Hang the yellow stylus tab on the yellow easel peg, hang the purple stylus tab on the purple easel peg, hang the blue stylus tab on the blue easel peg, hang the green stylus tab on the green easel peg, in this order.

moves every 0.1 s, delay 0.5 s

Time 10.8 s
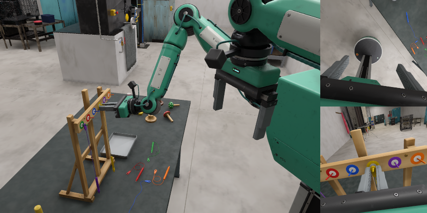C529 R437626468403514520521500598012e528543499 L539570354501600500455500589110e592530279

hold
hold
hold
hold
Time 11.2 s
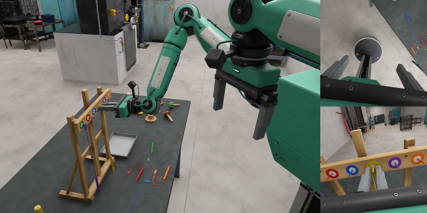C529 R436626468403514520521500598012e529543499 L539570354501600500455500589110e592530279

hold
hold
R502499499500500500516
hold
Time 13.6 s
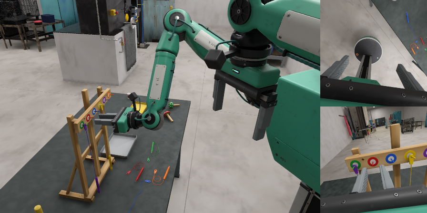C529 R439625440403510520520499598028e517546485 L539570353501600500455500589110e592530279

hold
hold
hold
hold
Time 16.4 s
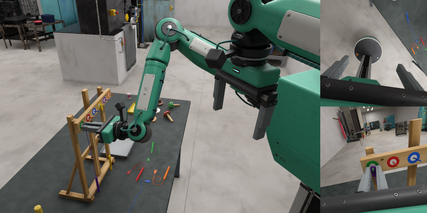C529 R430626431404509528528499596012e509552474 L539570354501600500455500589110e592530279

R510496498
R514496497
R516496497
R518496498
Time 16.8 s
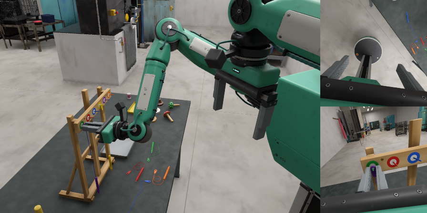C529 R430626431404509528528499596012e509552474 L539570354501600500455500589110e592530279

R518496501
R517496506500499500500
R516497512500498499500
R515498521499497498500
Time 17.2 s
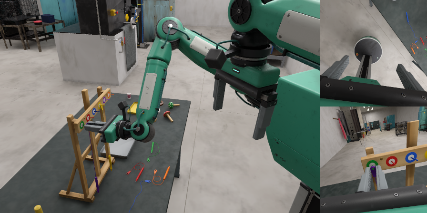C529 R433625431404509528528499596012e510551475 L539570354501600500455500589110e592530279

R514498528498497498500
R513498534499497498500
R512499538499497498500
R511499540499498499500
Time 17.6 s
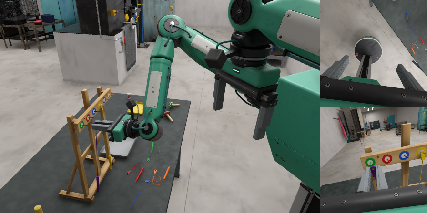C529 R440623431404509527527499596012e511550477 L539570354501600500455500589110e592530279

R510499541499498499500
R508500541
R505500541e526497522
R501500538e519494512
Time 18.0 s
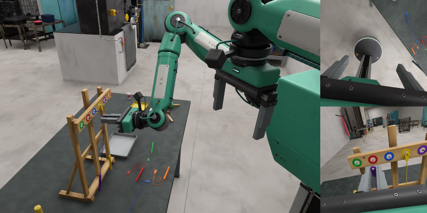C529 R445623443403512523523500597012e520549492 L539570354501600500455500589110e592530279

R497500533e514494507
R496501525e508497504
R497500518
R499499511
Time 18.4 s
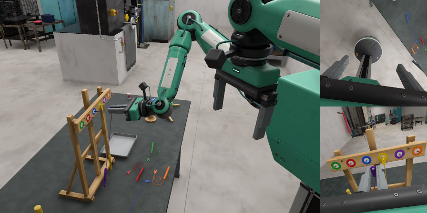C529 R448623461403514519520501598012e534551510 L539570354501600500455500589110e592530279

R501498505
hold
hold
hold
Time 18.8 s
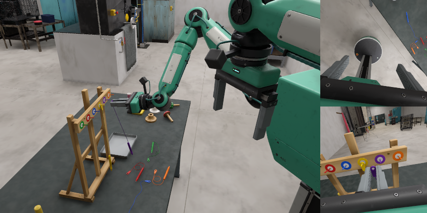C529 R447624475403514520520500598012e541548514 L539570354501600500455500589110e592530279

hold
hold
R501499499
hold
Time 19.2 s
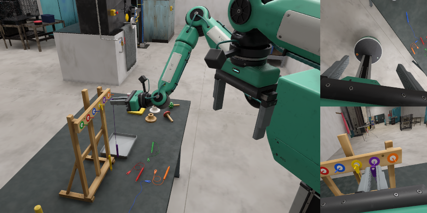C529 R446624479403514520520500598012e542547514 L539570354501600500455500589110e592530279

hold
hold
hold
hold
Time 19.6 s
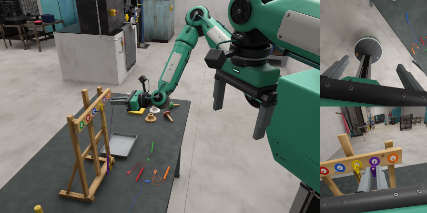C529 R446624479403514520520500598012e542547514 L539570354501600500455500589110e592530279

hold
hold
hold
hold
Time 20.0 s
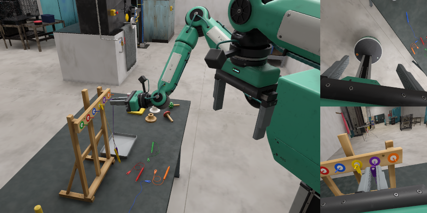C529 R446624479403514520520500598012e542548514 L539570354501600500455500589110e592530279

hold
hold
hold
hold
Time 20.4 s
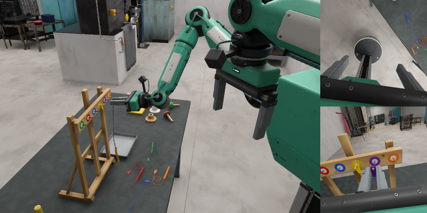C529 R446624479403514520520500598012e542548514 L539570354501600500455500589110e592530279

hold
hold
R501498501
R500498502
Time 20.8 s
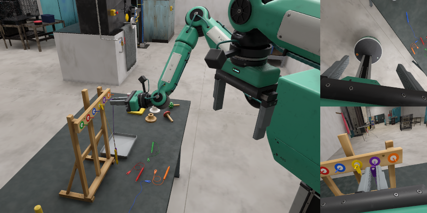C529 R446624479403514520520500598012e542548514 L539570354501600500455500589110e592530279

R499498502
R497499502
R496499502
R496500501
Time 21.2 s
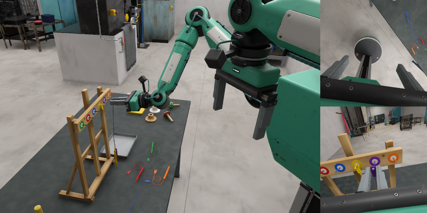C529 R446624479403514520520500598012e542547514 L539570354501600500455500589110e592530279

R495500501
R494500501
R494500502
R495500501
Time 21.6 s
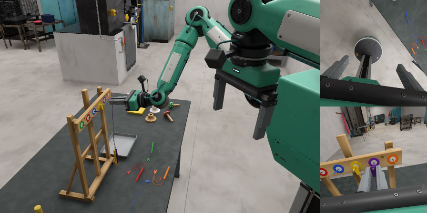C529 R445624480403514520520500598012e542548514 L539570354501600500455500589110e592530279

R497500500
R499499500
hold
R501498500
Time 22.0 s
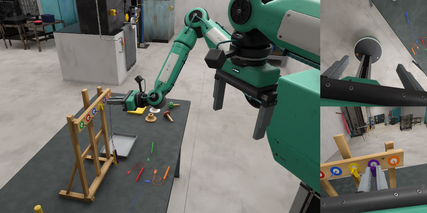C529 R442625480403514520520500598012e541549515 L539570354501600500455500589110e592530279

hold
hold
hold
hold
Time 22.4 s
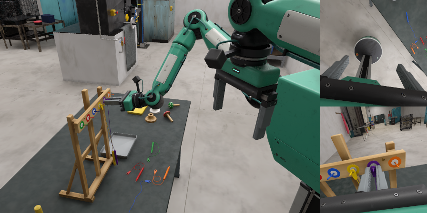C529 R440625481403514520520500598012e540551515 L539570354501600500455500589110e592530279

hold
hold
hold
hold
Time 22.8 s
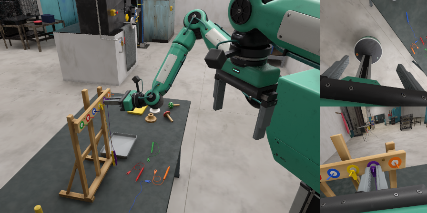C529 R440625481403514520520500598012e540550515 L539570354501600500455500589110e592530279

hold
hold
hold
hold
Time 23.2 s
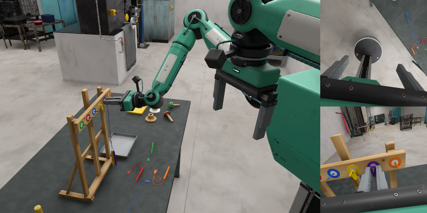C529 R440625481403514520520500598012e540550515 L539570354501600500455500589110e592530279

hold
hold
hold
hold
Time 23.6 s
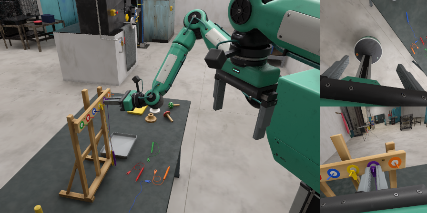C529 R440625481403514520520500598012e540550515 L539570354501600500455500589110e592530279

hold
hold
hold
hold
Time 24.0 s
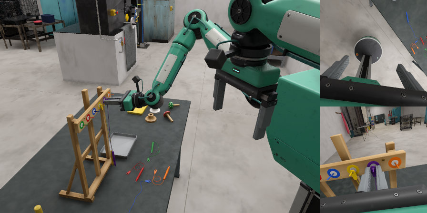C529 R440625481403514520520500598012e540550515 L539570354501600500455500589110e592530279

hold
hold
hold
hold
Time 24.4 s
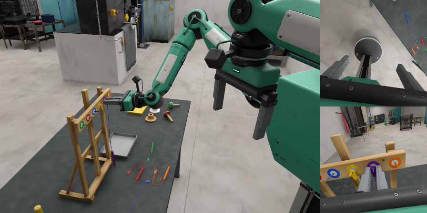C529 R440625481403514520520500598012e540550515 L539570354501600500455500589110e592530279

hold
hold
hold
hold
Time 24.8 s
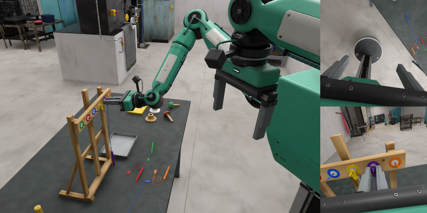C529 R440625481403514520520500598012e540550515 L539570354501600500455500589110e592530279

hold
hold
hold
hold
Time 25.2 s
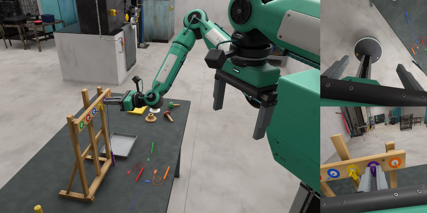C529 R440625481403514520520500598012e540550515 L539570354501600500455500589110e592530279

hold
hold
hold
hold
